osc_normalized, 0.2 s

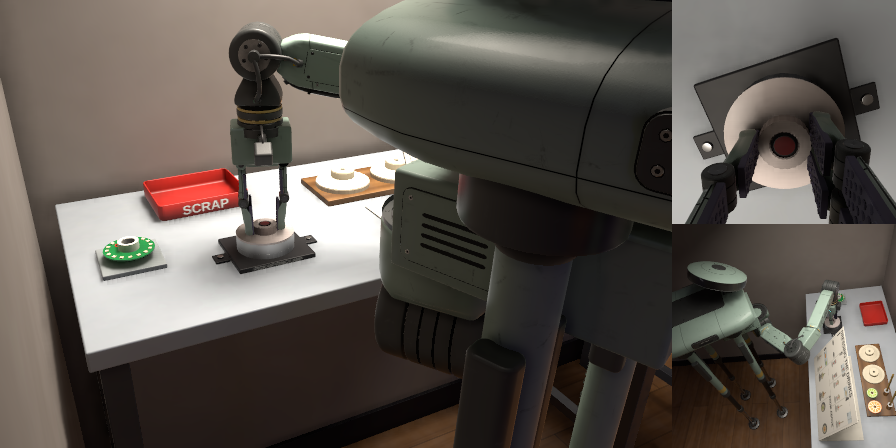R 613 -118 56, 1 0 -100, 65 76 0, 34. Base. Camera -19 444 446, 59 -68 -43, -75 -66 1

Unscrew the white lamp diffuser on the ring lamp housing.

[-0.001, -0.005, 0.001, 0.005, 0.005, 0.633, 0.99, 0.000, 0.000, 0.000]
